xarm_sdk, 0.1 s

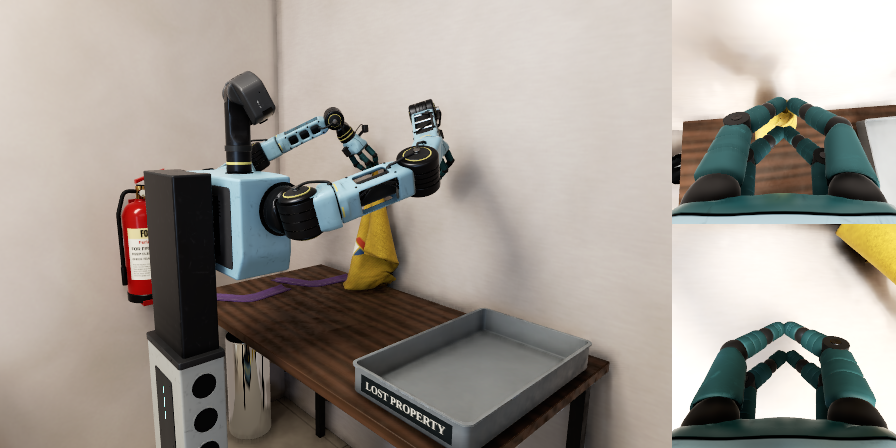R 663 -137 460, 63 18 -76, -13 98 13, 0, tips 18 -6 131, 19 7 131, -19 9 130, -19 -4 131. L 664 170 459, 63 -17 -76, -11 -99 13, 0, tips 18 11 131, 19 -5 132, -19 -6 131, -19 5 132. Base. Camera -483 -1013 562, 63 75 -18, 77 -64 0
right.set_servo_cartesian([662.7, -136.5, 459.8, 170.5, 39.9, -178.5])
right.set_gripper_position(0)
right.move_thumb(18.3, -6.0, 130.7)
right.move_index(18.6, 6.6, 131.1)
right.move_middle(-18.6, 9.0, 130.5)
right.move_ring(-18.6, -4.0, 130.6)
left.set_servo_cartesian([664.2, 169.7, 459.3, 170.0, -39.8, 0.1])
left.set_gripper_position(0)
left.move_thumb(18.5, 10.6, 131.4)
left.move_index(18.6, -4.9, 132.4)
left.move_middle(-18.6, -5.6, 131.4)
left.move_ring(-18.6, 5.0, 131.6)
base.move(0.0, 0.0, 0.0)

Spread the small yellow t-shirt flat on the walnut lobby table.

right.set_servo_cartesian([647.9, -143.8, 447.4, 171.9, 38.8, -173.3])
right.set_gripper_position(156)
right.move_thumb(18.3, -23.7, 131.6)
right.move_index(18.6, 23.2, 132.0)
right.move_middle(-18.6, 23.1, 131.4)
right.move_ring(-18.6, -21.6, 131.6)
left.set_servo_cartesian([655.2, 169.3, 461.5, 170.2, -39.0, -0.1])
left.move_thumb(18.5, -6.9, 122.9)
left.move_index(18.6, 21.6, 115.9)
left.move_middle(-18.6, 17.9, 116.9)
left.move_ring(-18.6, -18.4, 117.1)
base.move(0.1, 0.0, 0.0)
